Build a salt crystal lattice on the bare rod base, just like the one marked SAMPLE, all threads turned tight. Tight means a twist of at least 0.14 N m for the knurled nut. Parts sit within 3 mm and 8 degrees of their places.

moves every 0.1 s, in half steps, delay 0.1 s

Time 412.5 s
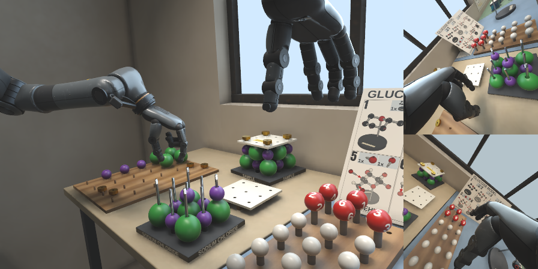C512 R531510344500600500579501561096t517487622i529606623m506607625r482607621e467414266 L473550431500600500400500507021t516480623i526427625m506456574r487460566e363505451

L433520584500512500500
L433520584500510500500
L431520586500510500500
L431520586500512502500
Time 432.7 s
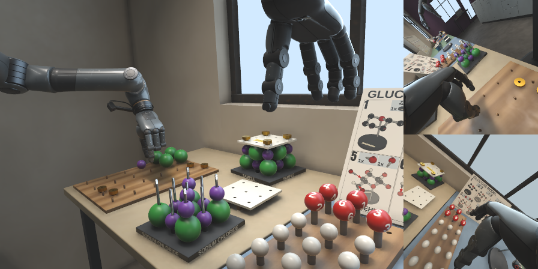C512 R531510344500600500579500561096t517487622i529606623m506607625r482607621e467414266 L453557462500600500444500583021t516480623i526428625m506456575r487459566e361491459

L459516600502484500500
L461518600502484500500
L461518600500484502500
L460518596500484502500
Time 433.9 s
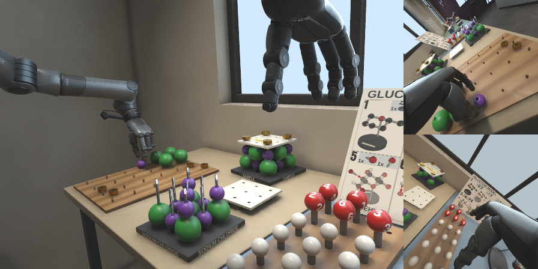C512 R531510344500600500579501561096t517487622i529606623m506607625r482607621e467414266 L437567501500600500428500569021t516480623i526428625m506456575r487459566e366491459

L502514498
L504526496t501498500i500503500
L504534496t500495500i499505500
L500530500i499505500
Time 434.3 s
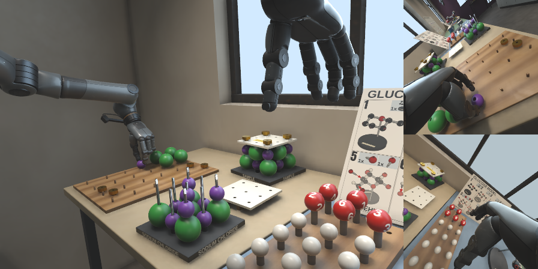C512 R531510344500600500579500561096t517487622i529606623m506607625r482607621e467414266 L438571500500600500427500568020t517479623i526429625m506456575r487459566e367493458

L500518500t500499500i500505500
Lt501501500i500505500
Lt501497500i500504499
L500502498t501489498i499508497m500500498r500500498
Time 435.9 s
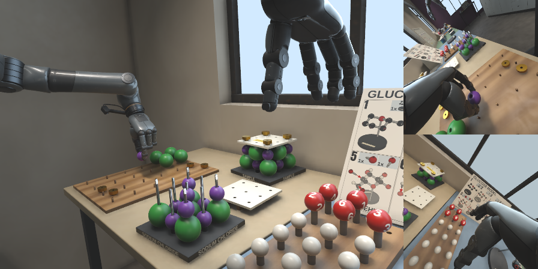C512 R531510344500600500579501561096t517487622i529606623m506607625r482607621e467414266 L445560476500600501439499579015t516477623i525434625m506456564r487458557e357489459

L531476397498518500500t502489498i499510497r500499499e504494502
L531476399500520500500t502491498i499509497
L531476399498520498500t502492499i499507498
L531476399498520498500t502494499i499506499
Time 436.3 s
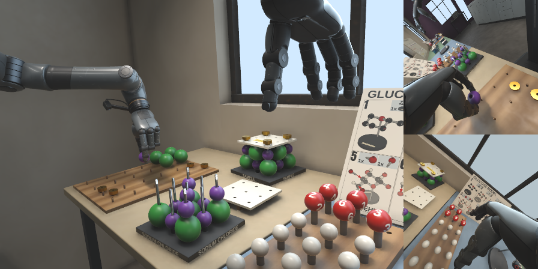C512 R531510344500600499579501561096t517487622i529606623m506607625r482607621e467414266 L452555454500600501451499587015t515476623i525434625m506455564r486457556e358489460

L531476399498520500500
R500500498 L533476399500520500500
L533476397500520500500r500500501
L533476397498520500500e552506493
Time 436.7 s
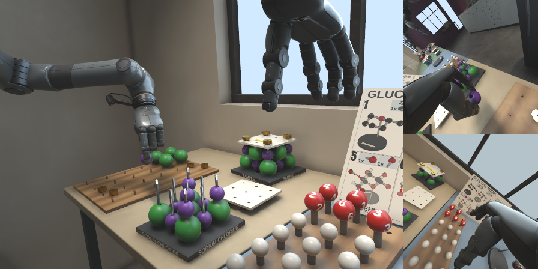C512 R531510344500600499579501561096t517487622i529606623m506607625r482607621e467414266 L459550432500600500464500593016t516477623i525434625m506455564r486457556e365491459

L531476397498518500500
L531476399500518500500
L531476399500520500500
L530476403500520498500
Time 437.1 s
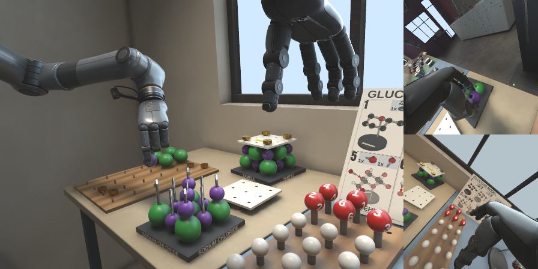C512 R531510344500600499579501561096t517487622i529606623m506607625r482607621e467414266 L466545410500600500478500598016t516477623i525434625m506455564r486457557e377493456

L526480409500518498500
L519498438500512500500
L511514467498506500500
L503512488t502493499
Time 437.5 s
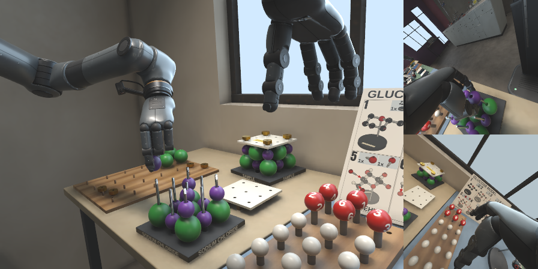C512 R531510343500600500579500561096t517487622i529606623m506607625r482607621e467414266 L471543394500600500489499599016t516477623i525434625m506455564r486457557e390495452

L500506498
hold
Lt501494499
hold
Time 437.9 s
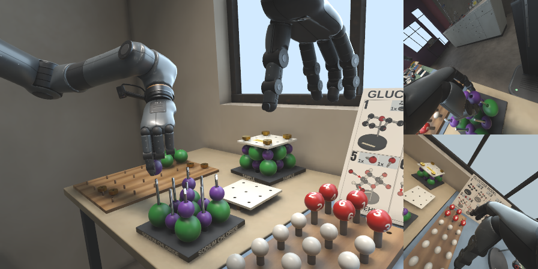C512 R531510344500600500579500561096t517487622i529606623m506607625r482607621e467414266 L472544393500600499489501599016t517477624i525434625m506455564r486457557e391496450

L500504498502500500500
L500508498
L500510498
L500512500
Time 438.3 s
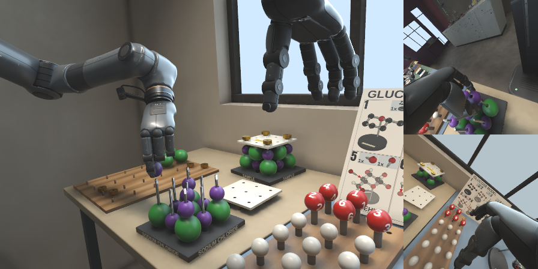C512 R531510344500600500579501561096t517487622i529606623m506607625r482607621e467414266 L472545393500600500489500599016t517477624i525434625m506455564r486457557e391496450

L500512500
L500510500
L500510500
L500512500
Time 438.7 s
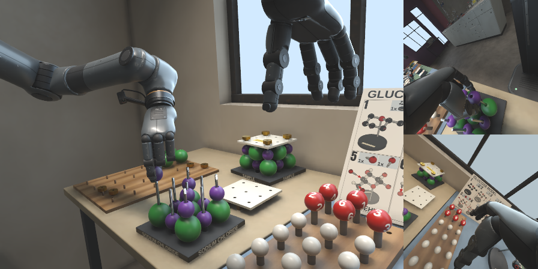C512 R531510344500600500579501561096t517487622i529606623m506607625r482607621e467414266 L472548392500600500489500599016t517477624i525434625m506455564r486457557e391497450

hold
hold
L500500500
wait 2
L500510500
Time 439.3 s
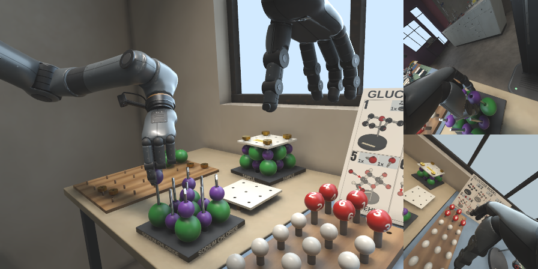C512 R531510344500600500579501561096t517487622i529606623m506607625r482607621e467414266 L472549392500600500489500599016t517477624i525434625m506455564r486457557e391498449

L500522500
L500536500
L500546500t500494499i500505499
L498542500t500498500i500502500
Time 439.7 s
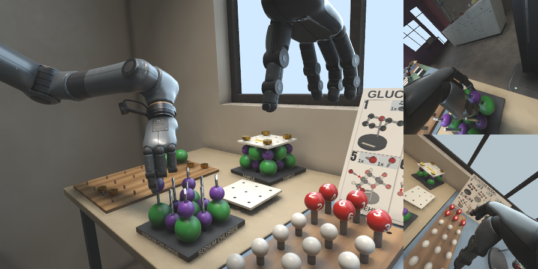C512 R531510344500600500579501561096t517487622i529606623m506607625r482607621e467414266 L472555393500600500489500599016t517477624i525434625m506455564r486457557e390499448

L498532500t500501500i500499500
L500518500
Lt500502500i500498500
Lt500502500i500498500
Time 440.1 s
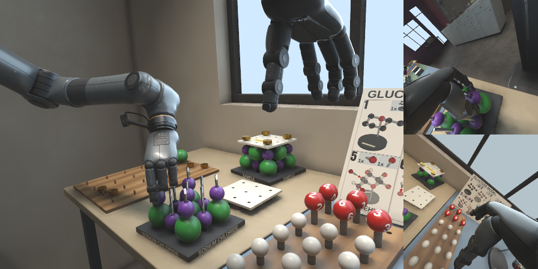C512 R531510344500600500579500561096t517487622i529606623m506607625r482607621e467414266 L472561392500600500489500599018t516478624i525432625m506455564r486457557e390502447

Lt500504500i500496500
Lt501502500i501496500m500501503r500501503
Lt501500500m500500506r500501505
Lm500500506r500501505
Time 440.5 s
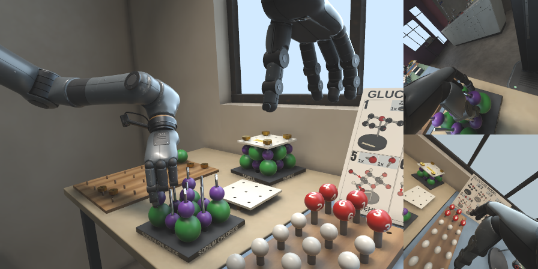C512 R531510344500600500579501561096t517487622i529606623m506607625r482607621e467414266 L472561392500600500489500599023t516481624i526428625m506456565r487458559e390502447

L498484500m500500506r500501505
L498464502m500501505r500501504e503480512
L500442518m500501504r500501503
L497428534
